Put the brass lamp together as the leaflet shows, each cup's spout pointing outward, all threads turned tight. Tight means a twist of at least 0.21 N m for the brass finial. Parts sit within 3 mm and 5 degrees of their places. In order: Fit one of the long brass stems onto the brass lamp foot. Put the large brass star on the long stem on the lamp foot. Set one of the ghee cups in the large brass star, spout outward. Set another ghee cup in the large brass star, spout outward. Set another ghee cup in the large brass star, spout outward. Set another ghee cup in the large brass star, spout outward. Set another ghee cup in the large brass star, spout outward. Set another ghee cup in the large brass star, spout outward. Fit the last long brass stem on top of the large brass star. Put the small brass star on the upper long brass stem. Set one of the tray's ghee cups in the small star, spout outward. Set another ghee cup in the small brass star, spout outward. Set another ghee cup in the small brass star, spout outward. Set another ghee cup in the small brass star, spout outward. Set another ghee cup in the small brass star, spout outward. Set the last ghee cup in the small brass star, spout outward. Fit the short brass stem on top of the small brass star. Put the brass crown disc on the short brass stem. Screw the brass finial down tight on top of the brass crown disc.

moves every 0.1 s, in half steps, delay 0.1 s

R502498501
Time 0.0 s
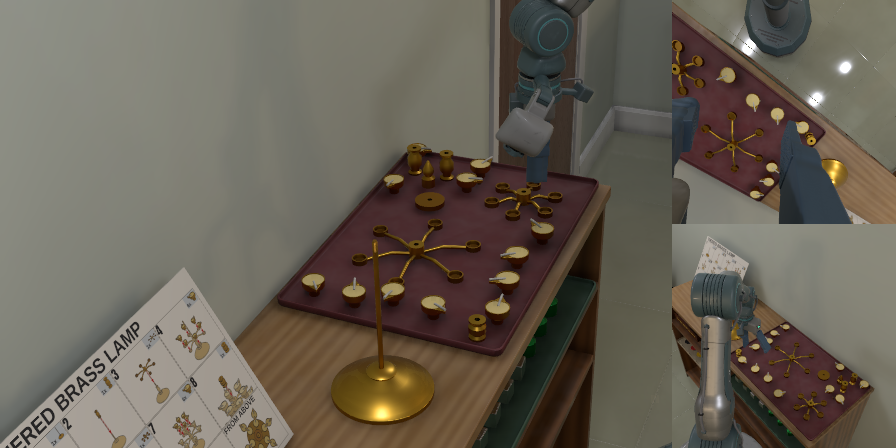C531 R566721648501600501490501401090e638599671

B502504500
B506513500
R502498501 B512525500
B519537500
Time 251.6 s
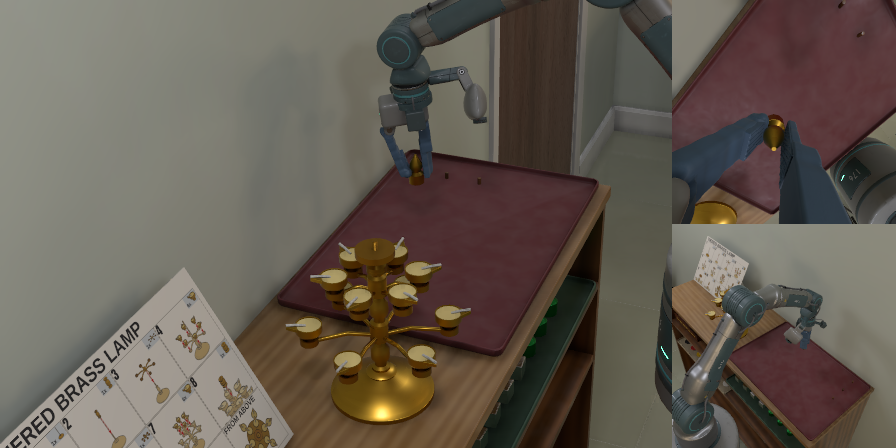C531 R523741693512599501599488508021e596638661

R487454403500462500500
R487454403500462500500
R485454403500462500500
R484454405498462499500
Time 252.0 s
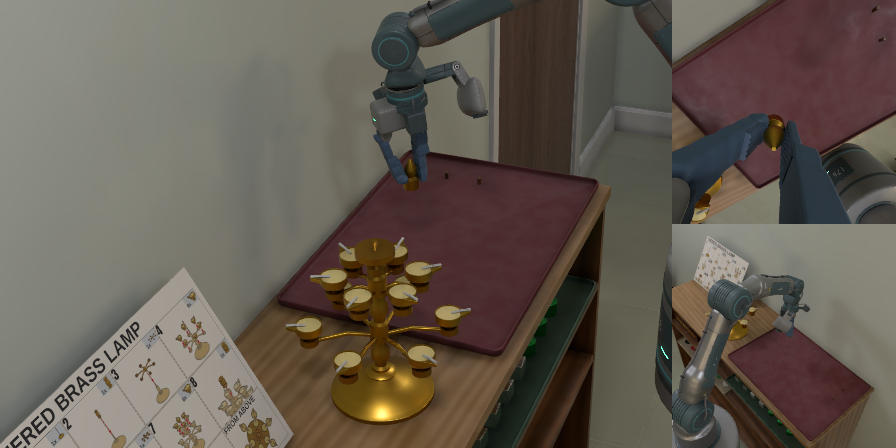C531 R519732674511599505593488535021e599634651

R486454405498462499500
R486456405499462502500
R486456405499460502500
R486454405500460500500
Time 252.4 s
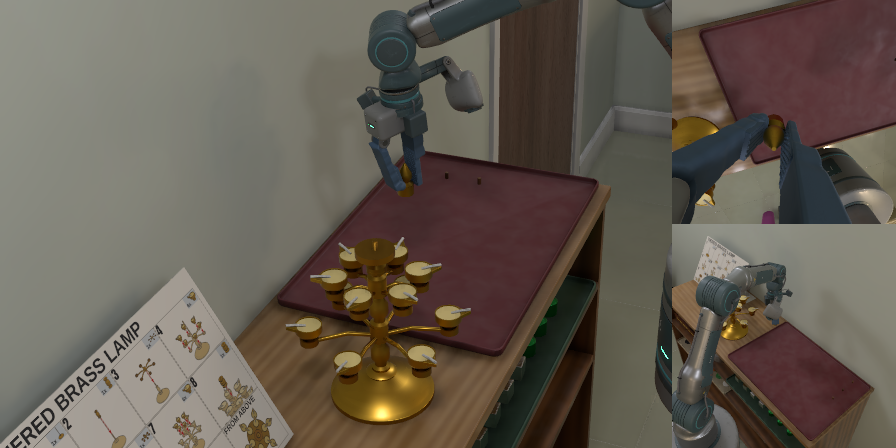C531 R516724654509599508580488559021e601632642

R486454405498462499500
R486456405498462499500
R486456405497462501500
R486456405499462502500
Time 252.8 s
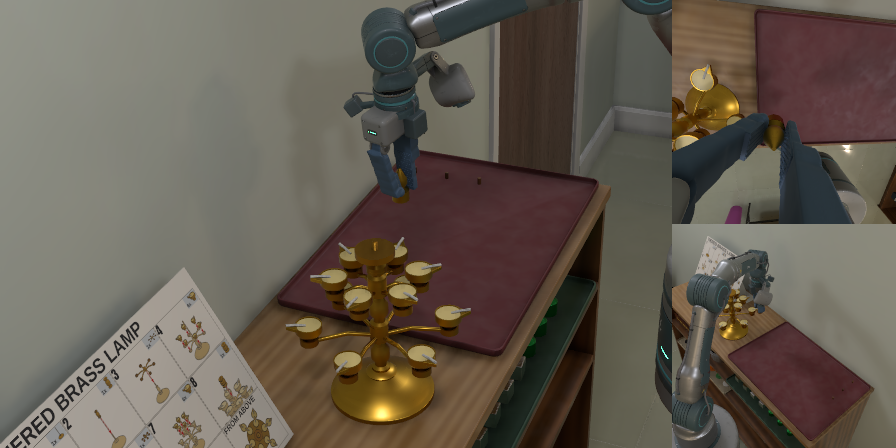C531 R512715635507599510560488579021e601632634

R486454405500462500500
R486456405500462500500
R485460407497462501500
R485464407497462501500
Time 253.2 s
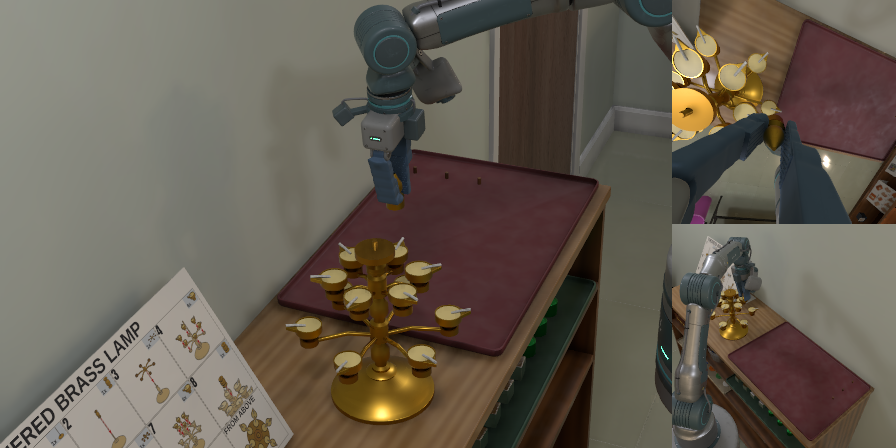C531 R508706615504599512537488592021e599634626

R487468410500462500500
R489476415500464500500
R492492435499472502500
R496506460497482501500
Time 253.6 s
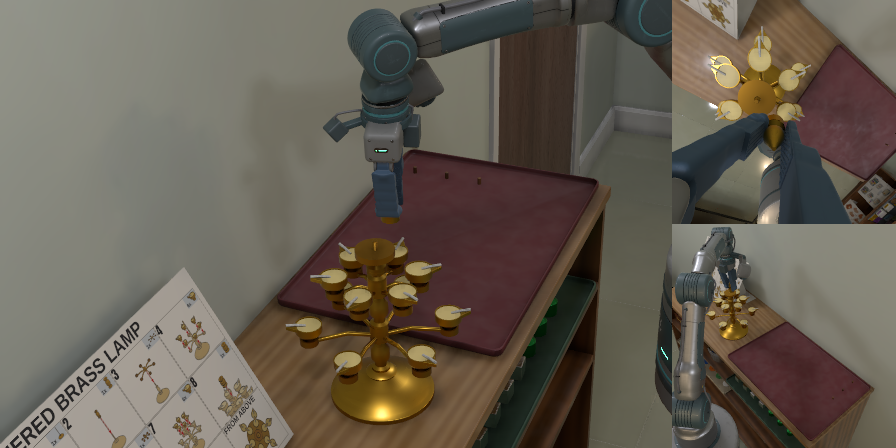C531 R505702598501599513513487598021e595638619

R498506482
hold
hold
R503498503
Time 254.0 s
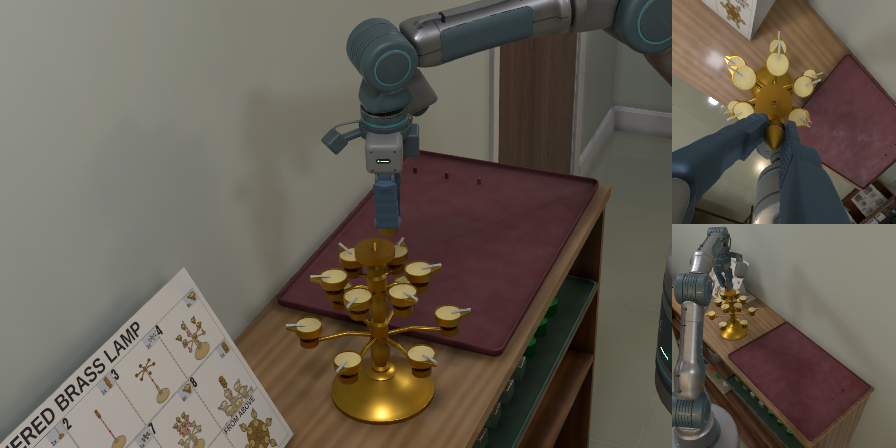C531 R505703595501599512510488599021e595639618

hold
hold
R502496505
R504498508
hold
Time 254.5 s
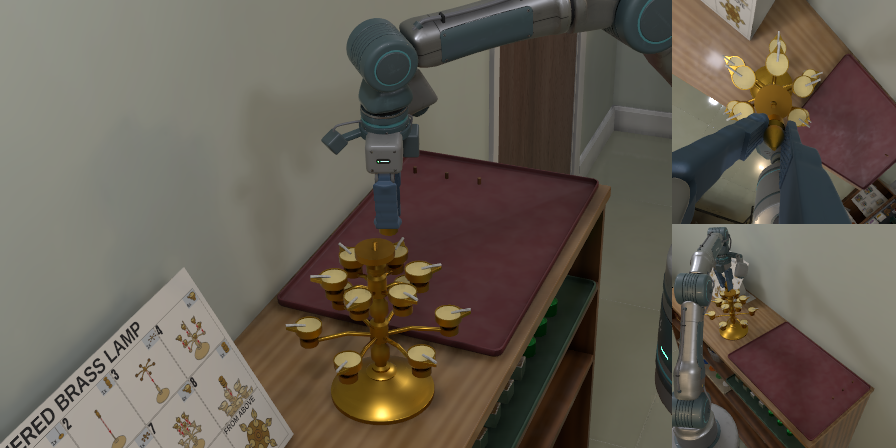C531 R505704596501599512510488599021e595639618

hold
hold
R504496501
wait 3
R492502499
R480506497496502499500
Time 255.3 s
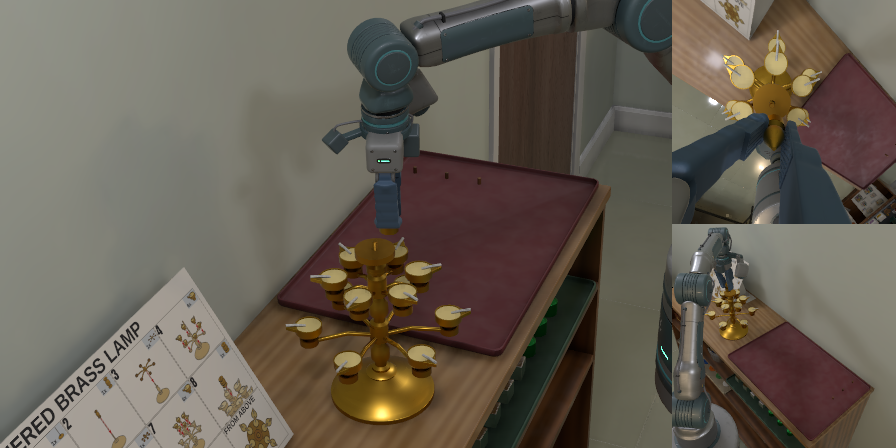C531 R504704596501599512510488599021e594639618

R476510495
R480506497496502500500
R492502497
R500496500
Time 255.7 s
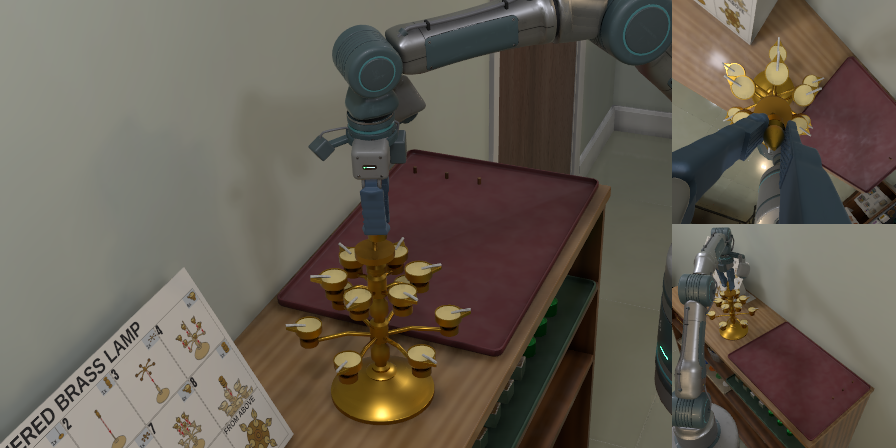C531 R500706595502600510511490599021e590643617

hold
hold
hold
R501502503
R501504503
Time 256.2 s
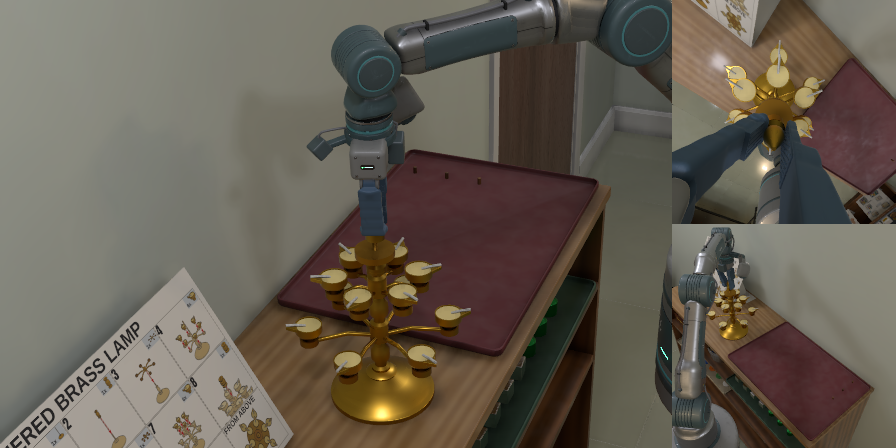C531 R500706595501600509511490599021e590643617

R503508503
R504506501
R504506501
R504506501
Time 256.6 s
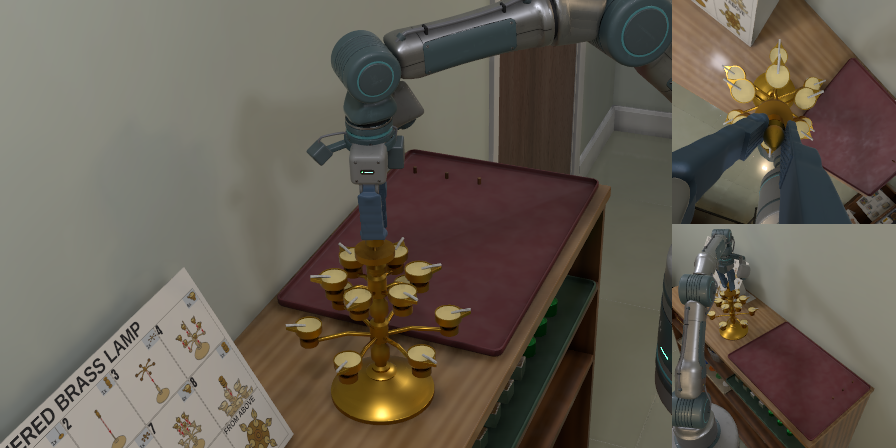C531 R500708595501600509511490599021e590643617

R503506503
R503506503
R503496503
hold
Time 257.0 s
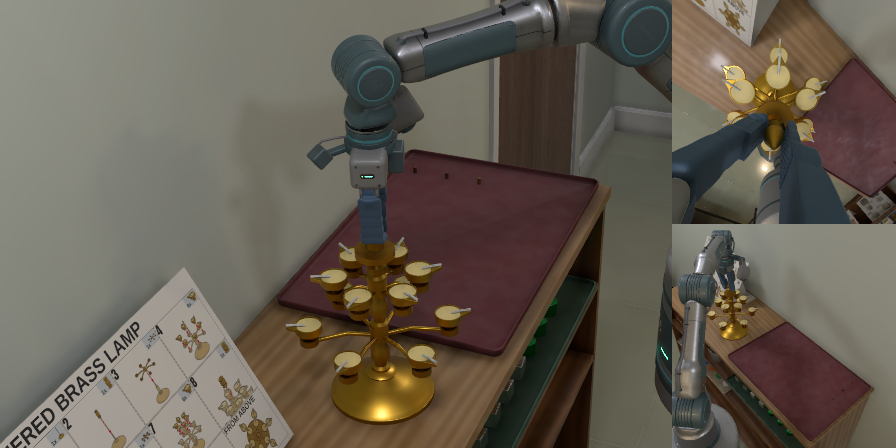C531 R500709595501600510511490599021e590643617

hold
hold
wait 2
R506496502498520499500
R508498501498542499500
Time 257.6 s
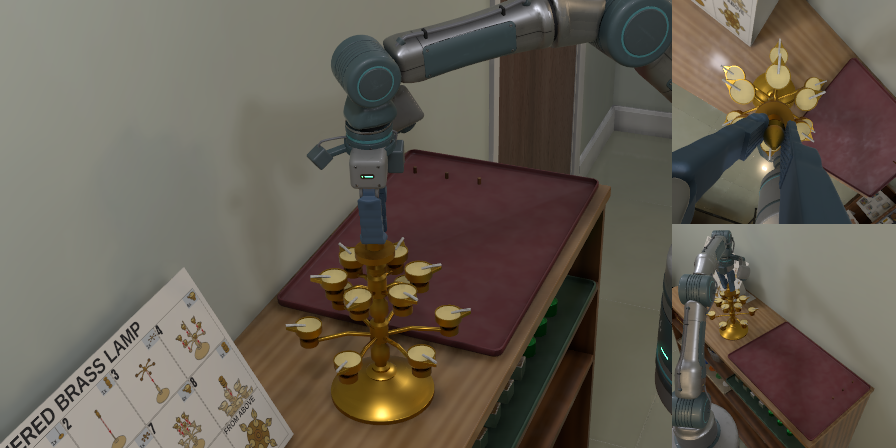C531 R500709595502600510516490598021e590643617

R511498500498568499500
R513498499498586499500
R512498496498602499500
R513498494496612499500
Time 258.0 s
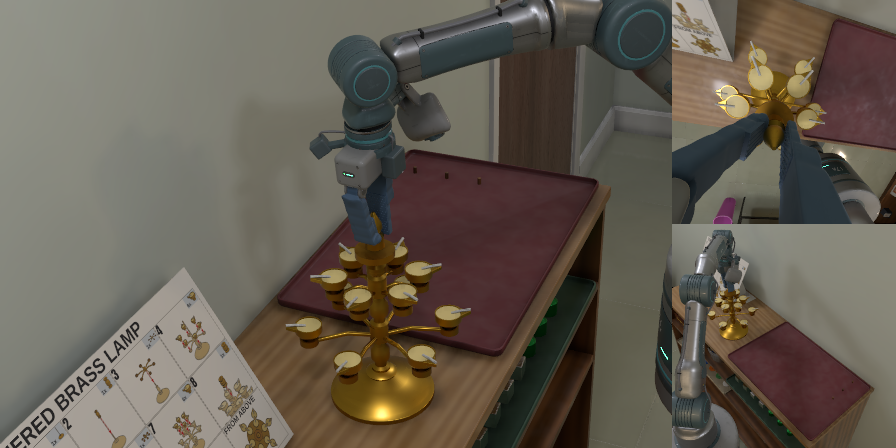C531 R501709594507600507567490574021e588644617

R510498491496616500500
R508498490497618501500
R504498489498618499500
R502498490498616499500
